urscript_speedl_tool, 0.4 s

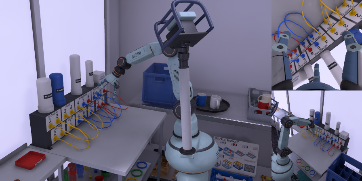R -207 619 1743, -57 82 5, -82 -57 -3, 142, tips 0 -82 147, 71 41 147, -71 41 147. Base. Camera 889, 1 33 94, 100 -2 0

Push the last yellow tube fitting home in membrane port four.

speedl(in_tool([-0.007, -0.071, -0.069, 0.08, 0.19, -0.09]), a=5)
rq_move(0)
set_thumb([0.000, 0.000, 0.000])
set_index([0.000, 0.000, 0.000])
set_middle([0.000, 0.000, 0.000])
set_base([0.000, 0.000, 0.000])
